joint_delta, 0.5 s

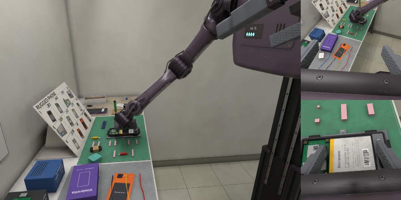R joints 18 37 -40 48 -5 -76 -47, 394 -573 38, -20 -76 -62, -97 26 1, 87. L joints -24 71 49 136 -63 43 -119, 352 172 556, 15 -88 -45, -99 -11 -13, 110. Torso joints 934. Base. Camera 601 404 562, -32 -88 -34, -94 34 0

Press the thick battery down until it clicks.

R500500500500499500500460 B500500500
